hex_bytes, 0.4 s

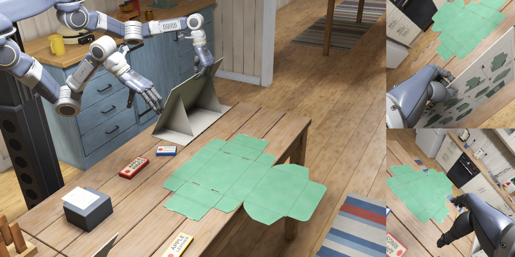R -201 621 1225, 0 100 0, 95 0 -30, 96, tips 15 -12 123, 21 106 124, 4 106 125, -13 107 122, -28 104 102. L -19 709 1683, -32 92 23, -66 -39 64, 0, tips 20 -42 124, 30 -55 124, 4 -52 125, -13 -49 121, -27 -52 109. Base. Camera 959, -3 50 86, 100 6 0

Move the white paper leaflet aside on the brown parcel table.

7FF80480280080080000080080080080080080080080080080080080080080080081689D7FB800800800FFF7EA80B7F880480F7F0800800800800800800800800800800800800
